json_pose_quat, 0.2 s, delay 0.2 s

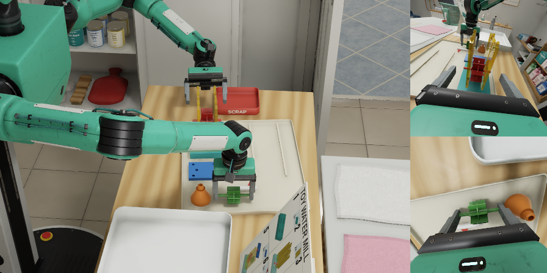R 687 -79 879, 0 0 -100, -98 -20 0, 89. L 541 254 964, 21 -94 -26, -98 -22 0, 106. Base. Camera 902 -1495 2187, -16 78 -61, 98 20 -1
{"right": {"position": [0.687, -0.079, 0.879], "rotation": [0.001, -0.776, 0.631, -0.001], "gripper": 0.089}, "left": {"position": [0.541, 0.254, 0.964], "rotation": [0.379, 0.620, -0.496, 0.475], "gripper": 0.106}, "base": [0.000, 0.000, 0.000]}

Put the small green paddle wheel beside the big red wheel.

{"right": {"position": [0.684, -0.075, 0.916], "gripper": 0.079}, "left": {"position": [0.542, 0.254, 0.964]}}
